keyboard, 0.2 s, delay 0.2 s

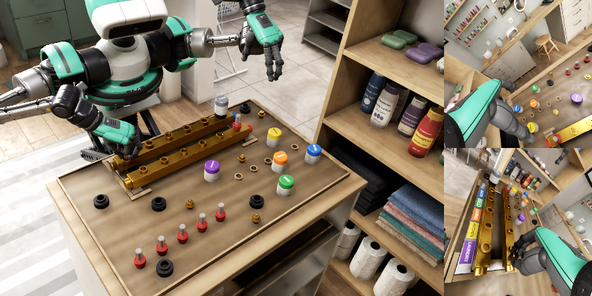R -214 728 785, 7 100 0, 98 -7 16, 7, tips 16 35 124, 24 56 125, 7 58 125, -10 42 56, -22 42 51. L 131 521 930, 1 100 0, -61 0 80, 96, tips 15 12 123, 23 -106 124, 6 -106 125, -10 -40 66, -21 -39 60. Base. Camera 1707, 4 66 75, 100 -6 0

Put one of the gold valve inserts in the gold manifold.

R> a2 f7 w18 q2 x7
